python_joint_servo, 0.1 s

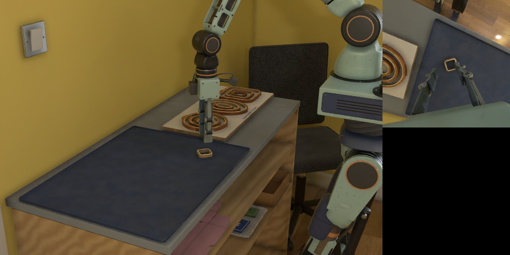R joints -2 44 26 114 -38 30 17, 433 176 74, 0 0 -100, -62 78 0, 52. Torso joints 434. Base. Camera -189 1521 693, 41 -83 -38, -89 -45 0
arm.servo_j([-0.038, 0.774, 0.454, 1.995, -0.668, 0.522, 0.303])
arm.gripper.move(0.052)
torso.move(0.434)
base.move(0.000, 0.000, 0.000)

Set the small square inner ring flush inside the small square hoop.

arm.servo_j([-0.085, 0.812, 0.434, 1.982, -0.689, 0.491, 0.325])
